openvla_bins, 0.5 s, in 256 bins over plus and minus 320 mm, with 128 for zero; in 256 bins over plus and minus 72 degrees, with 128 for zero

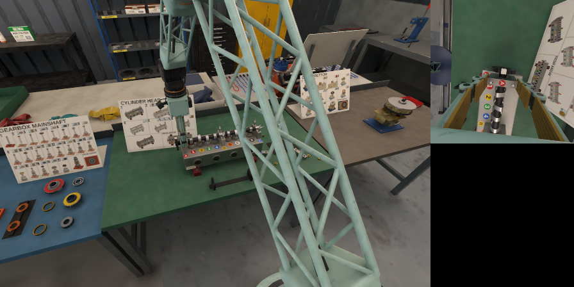R -162 -31 947, 0 73 68, -28 -65 70, 80. Base. Head -16 43. Camera 1621, 0 -73 -68

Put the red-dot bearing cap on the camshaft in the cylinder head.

128 128 128 128 128 128 136 128 128 128 128 128
